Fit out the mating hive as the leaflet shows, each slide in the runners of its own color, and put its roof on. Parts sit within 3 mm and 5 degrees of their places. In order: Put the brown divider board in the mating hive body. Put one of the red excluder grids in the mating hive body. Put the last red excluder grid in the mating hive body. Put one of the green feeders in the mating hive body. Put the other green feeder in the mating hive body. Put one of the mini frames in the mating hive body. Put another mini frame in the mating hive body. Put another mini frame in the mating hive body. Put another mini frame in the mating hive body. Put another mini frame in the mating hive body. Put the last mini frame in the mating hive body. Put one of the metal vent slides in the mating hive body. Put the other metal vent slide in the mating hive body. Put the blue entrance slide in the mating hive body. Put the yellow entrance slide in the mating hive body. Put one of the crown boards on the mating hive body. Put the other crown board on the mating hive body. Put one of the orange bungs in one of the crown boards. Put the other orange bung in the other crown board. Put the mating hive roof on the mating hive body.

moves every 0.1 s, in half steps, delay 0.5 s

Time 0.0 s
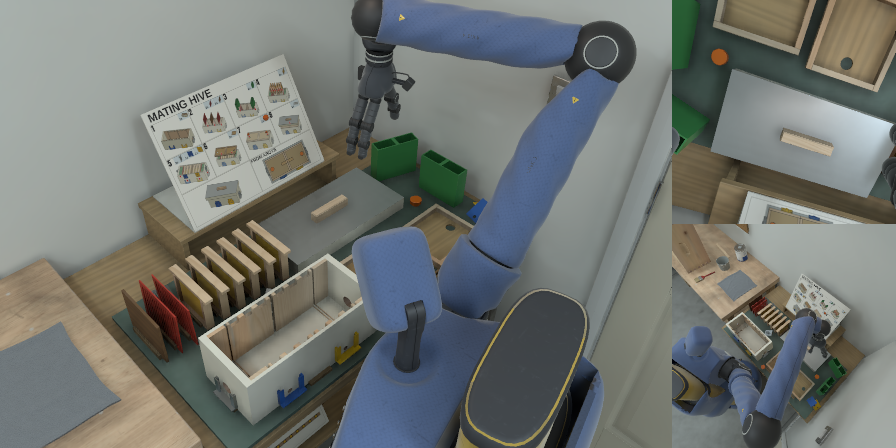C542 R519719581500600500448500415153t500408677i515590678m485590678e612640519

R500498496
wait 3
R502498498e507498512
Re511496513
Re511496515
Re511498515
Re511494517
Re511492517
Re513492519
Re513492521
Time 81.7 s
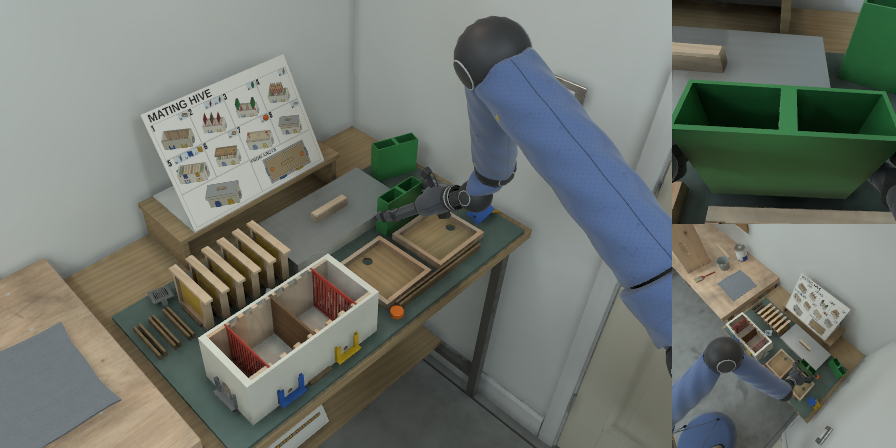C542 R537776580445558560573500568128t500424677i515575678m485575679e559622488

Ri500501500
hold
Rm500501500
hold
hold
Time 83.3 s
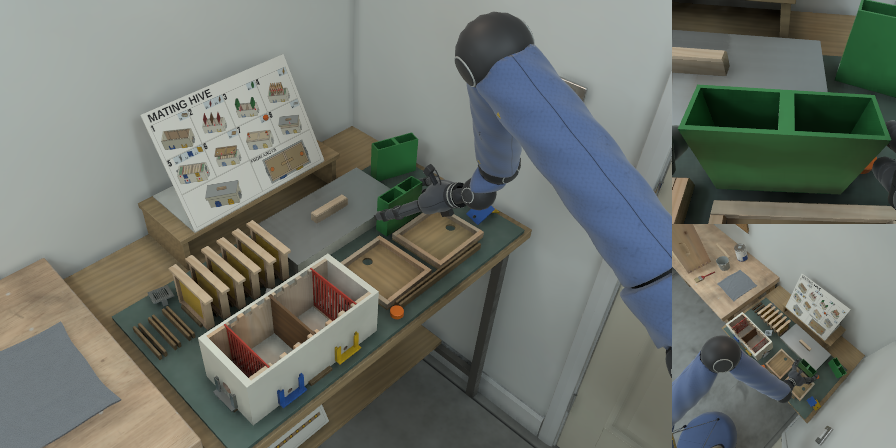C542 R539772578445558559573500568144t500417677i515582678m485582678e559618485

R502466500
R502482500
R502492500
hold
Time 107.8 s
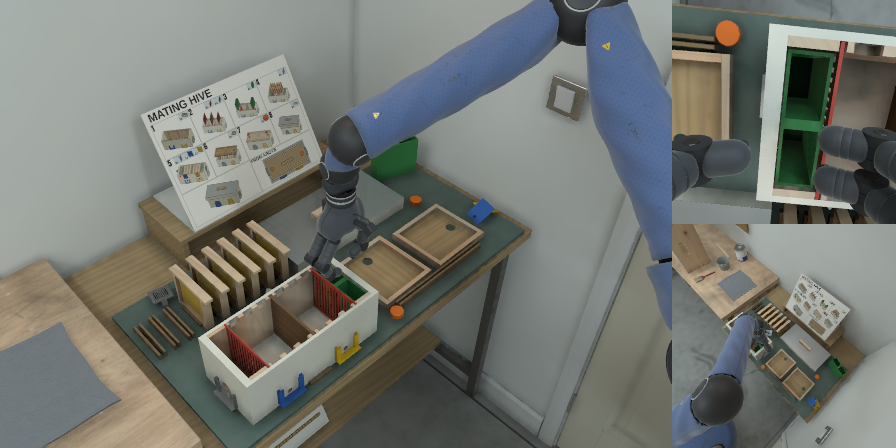C542 R499752506502600500433501426043t500466658i515532660m485532660e595604495

R532502598502474502500
R532502600502474500500
R532502600502474500500
R532502598502474502500
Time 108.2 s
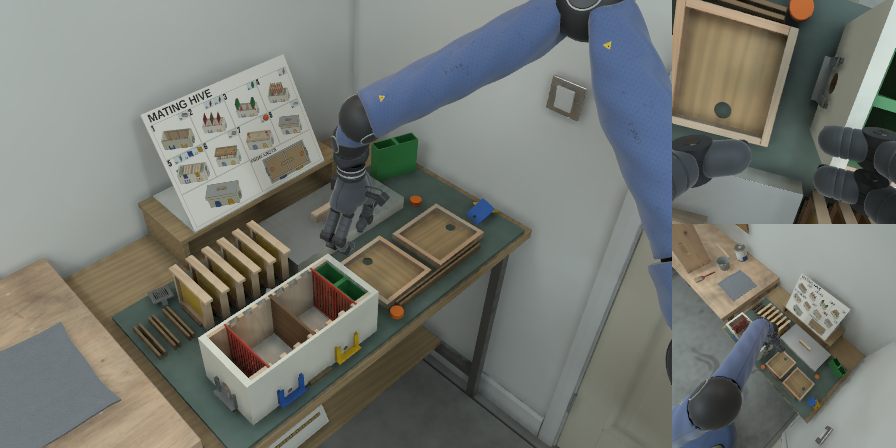C542 R506753530502600499451500413043t500466658i515532660m485532660e595604494

R532502598502474502500
R534500598502474500500
R532502598502476500500
R530502598502476500500
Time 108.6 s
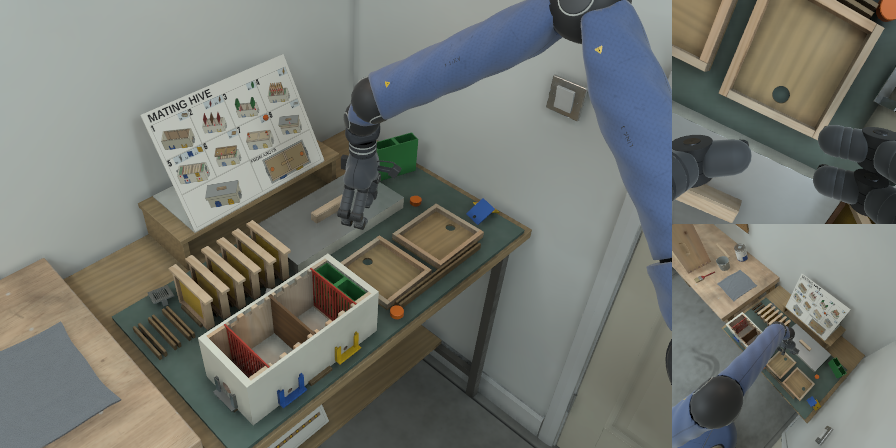C542 R511754550502600499467500406043t500466658i515532660m485532660e593606495

R532502598502474500500
R532502598502474502500
R532502598502474502500
R532502598502474500500
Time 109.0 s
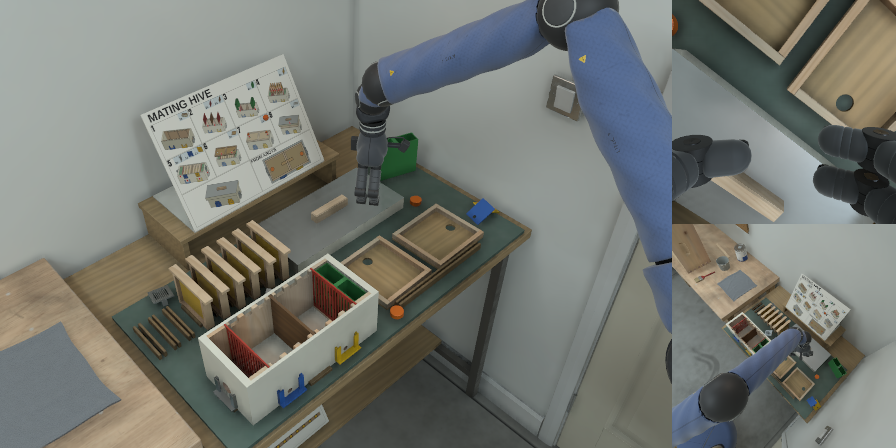C542 R518755571502600499486499401043t500466658i515532660m485532660e590612498

R532504598502474500500
R530504598502474502500
R532502598502474502500
R532502596502474500500
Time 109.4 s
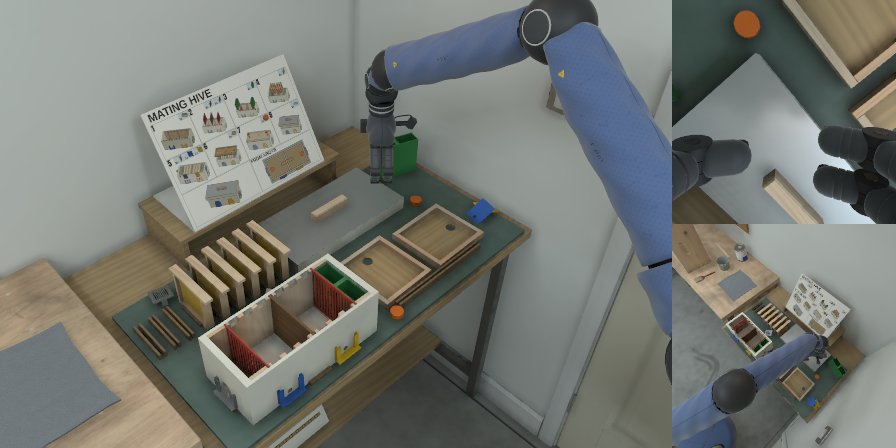C542 R524757593501600499505499400043t500466658i515532660m485532660e586621503

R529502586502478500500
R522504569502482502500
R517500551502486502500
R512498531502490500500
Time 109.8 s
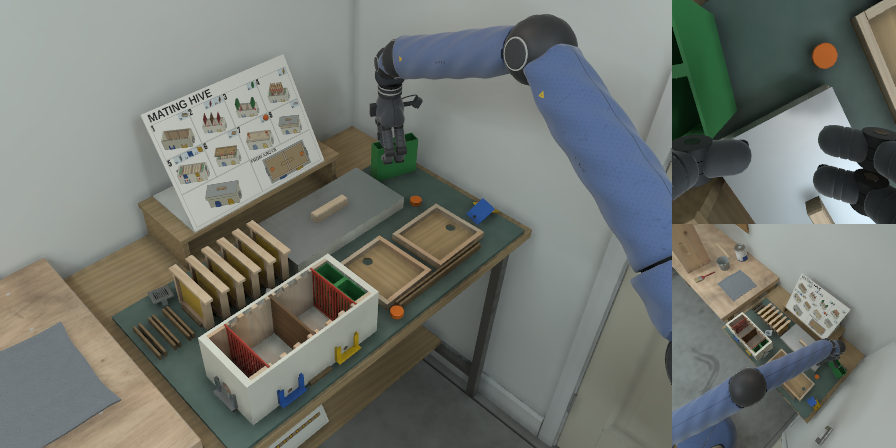C542 R531758618501600499527498404043t500466658i515532660m485532660e583637510

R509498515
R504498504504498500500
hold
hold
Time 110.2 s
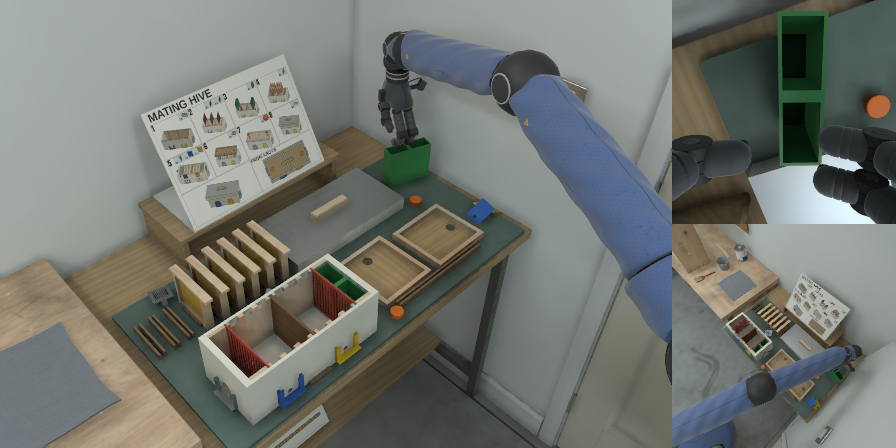C542 R535759633501600498540498408043t500466658i515532660m485532660e583657517

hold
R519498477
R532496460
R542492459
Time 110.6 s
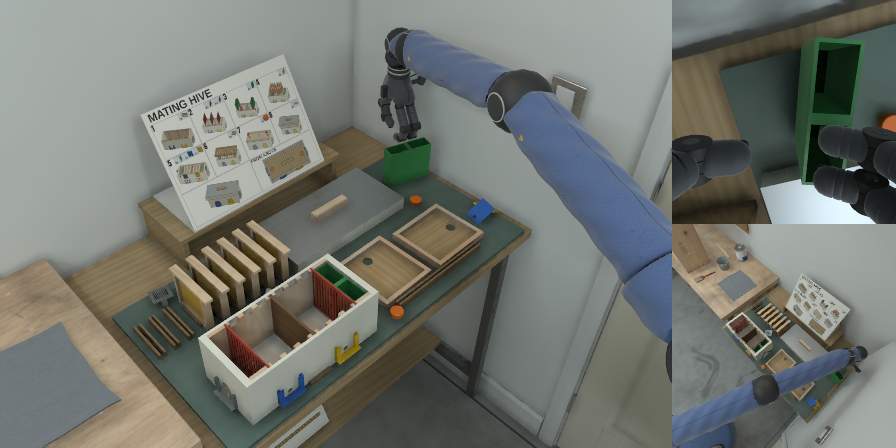C542 R535760637501600499543499410043t500466658i515532660m485532660e583661518

R544498471
R529504486
hold
hold
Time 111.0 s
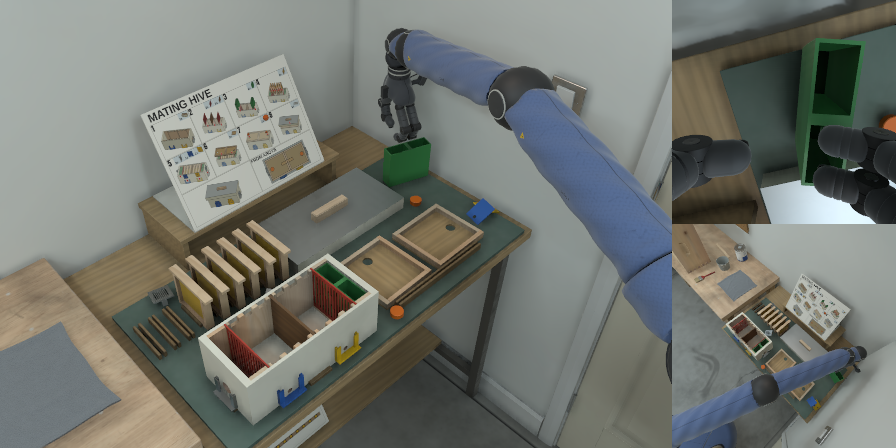C542 R537760635501600500543499410043t500466658i515532660m485532660e585651516

R502496496
hold
hold
R500504498
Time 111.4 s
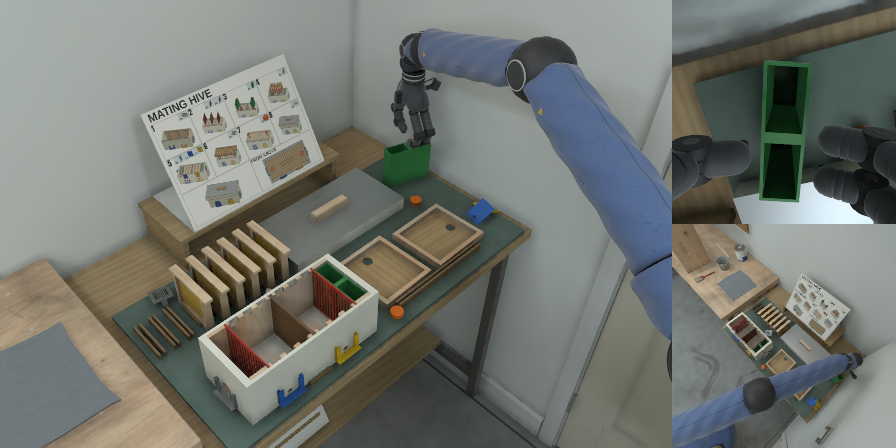C542 R544760630501600500543500410043t500466658i515532660m485532660e588644515

R500514498
R500520498498500502500
R500520498
R500518496
